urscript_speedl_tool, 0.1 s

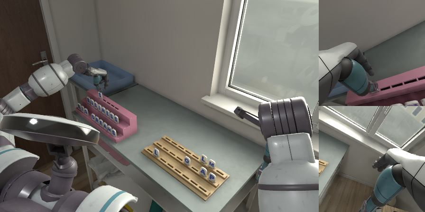R 330 490 468, 0 100 1, 81 -1 58, 119, tips 21 -14 152, 30 130 154, 6 130 155. L -341 710 1325, 6 99 11, -55 12 -83, 8, tips 21 -38 153, 23 -78 155, 9 -55 90. Camera 1738, 1 53 85, 100 -1 0

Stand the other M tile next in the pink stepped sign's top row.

speedl(in_tool([0.000, 0.000, 0.000, 0.00, 0.00, 0.00]), a=5) # right
rq_move(0) # right
set_thumb([0.000, 0.000, 0.000]) # right
set_index([0.000, 0.000, 0.000]) # right
set_middle([0.000, 0.000, 0.000]) # right
speedl(in_tool([0.287, 0.025, 0.018, -0.05, 0.02, -0.01]), a=5) # left
rq_move(238) # left
set_thumb([0.000, 0.000, 0.000]) # left
set_index([0.000, 0.000, 0.000]) # left
set_middle([0.000, 0.000, 0.000]) # left
